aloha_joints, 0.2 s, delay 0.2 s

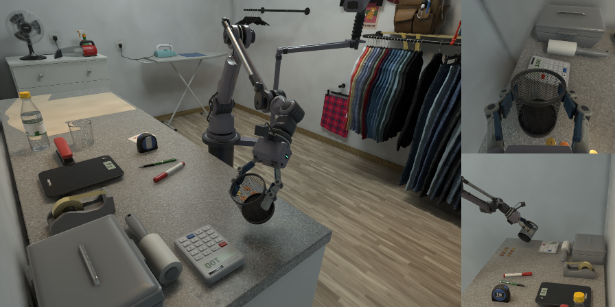R joints -28 30 120 -45 66 -108, 598 149 111, 66 -38 -65, -54 -84 -5, 77. Camera 1133 159 488, -89 -9 -45, -11 99 2
[-0.496, 0.515, 2.103, -0.781, 1.158, -1.883, 0.72]

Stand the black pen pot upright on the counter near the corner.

[-0.664, 0.637, 2.389, -1.266, 1.199, -1.666, 0.69]
